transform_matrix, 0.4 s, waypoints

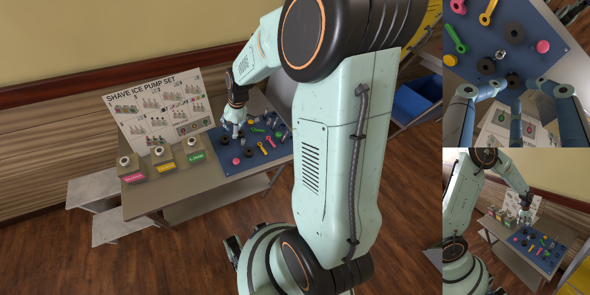R 448 -33 135, 1 0 -100, -17 98 0, 35, tips 0 -25 147, 22 13 146, -22 12 146. Base. Head -21 57. Camera 38 185 703, 51 -20 -84, -36 -93 0
matrix: -0.985 -0.173 0.006 0.448 -0.173 0.985 0.003 -0.033 -0.007 0.002 -1.000 0.135; gripper: 0.035; thumb: 0.000 -0.025 0.147; index: 0.022 0.013 0.146; middle: -0.022 0.012 0.146
base: 0.000 0.000 0.000
head: -0.371 0.991

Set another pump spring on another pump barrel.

matrix: -0.996 -0.084 0.001 0.446 -0.084 0.996 0.002 -0.088 -0.001 0.002 -1.000 0.091; index: 0.023 0.013 0.146
